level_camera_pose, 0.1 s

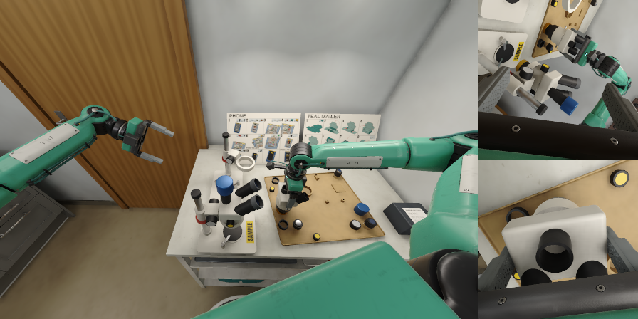R 201 554 390, 0 100 0, 9 0 100, 98. L -269 358 451, 86 50 -3, 49 -83 25, 110. Base. Camera 685, 0 68 74, 100 0 0
R550638347500600500509500600098 L433590363586550497549417525110 B500500500

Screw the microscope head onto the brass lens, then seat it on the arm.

R550639347501600500554500584085
